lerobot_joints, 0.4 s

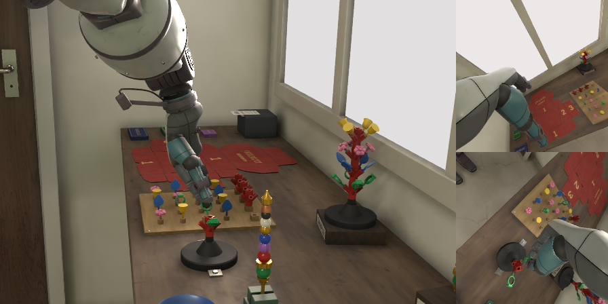R joints 109 42 -118 105 -116 57 159, 682 -209 96, 32 -60 -73, 12 79 -60, 0, tips 21 45 153, 24 70 154, 9 55 79. L joints 90 52 -37 121 67 -110 51, 611 251 537, 0 0 -100, -100 0 0, 119, tips 22 14 152, 30 -130 154, 6 -130 154. Torso joints 528. Camera 481 -1182 463, 23 93 -27, 97 -24 2
{"right_j1.pos": 108.5, "right_j2.pos": 41.5, "right_j3.pos": -118.5, "right_j4.pos": 105.3, "right_j5.pos": -115.7, "right_j6.pos": 57.4, "right_j7.pos": 158.7, "right_grip.pos": 0, "right_thumb_x.pos": 21.4, "right_thumb_y.pos": 44.9, "right_thumb_z.pos": 152.7, "right_index_x.pos": 24.4, "right_index_y.pos": 70.0, "right_index_z.pos": 154.2, "right_middle_x.pos": 8.7, "right_middle_y.pos": 55.4, "right_middle_z.pos": 78.7, "left_j1.pos": 89.8, "left_j2.pos": 52.2, "left_j3.pos": -37.2, "left_j4.pos": 121.1, "left_j5.pos": 67.1, "left_j6.pos": -109.7, "left_j7.pos": 50.6, "left_grip.pos": 100, "left_thumb_x.pos": 21.5, "left_thumb_y.pos": 13.6, "left_thumb_z.pos": 151.9, "left_index_x.pos": 29.9, "left_index_y.pos": -129.6, "left_index_z.pos": 153.6, "left_middle_x.pos": 5.8, "left_middle_y.pos": -130.1, "left_middle_z.pos": 154.5, "t1.pos": 527.8}

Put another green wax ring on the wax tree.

{"right_j1.pos": 108.3, "right_j2.pos": 41.8, "right_j3.pos": -118.6, "right_j4.pos": 105.2, "right_j5.pos": -116.0, "right_j6.pos": 57.2, "right_j7.pos": 158.6, "right_grip.pos": 0, "right_thumb_x.pos": 22.4, "right_thumb_y.pos": 54.1, "right_thumb_z.pos": 149.7, "right_index_x.pos": 26.3, "right_index_y.pos": 60.3, "right_index_z.pos": 150.7, "right_middle_x.pos": 8.6, "right_middle_y.pos": 55.5, "right_middle_z.pos": 78.7, "left_j1.pos": 89.8, "left_j2.pos": 52.2, "left_j3.pos": -37.2, "left_j4.pos": 121.2, "left_j5.pos": 67.1, "left_j6.pos": -109.7, "left_j7.pos": 50.6, "left_grip.pos": 100, "left_thumb_x.pos": 21.5, "left_thumb_y.pos": 13.6, "left_thumb_z.pos": 151.9, "left_index_x.pos": 29.9, "left_index_y.pos": -129.6, "left_index_z.pos": 153.6, "left_middle_x.pos": 5.8, "left_middle_y.pos": -130.1, "left_middle_z.pos": 154.5, "t1.pos": 527.8}
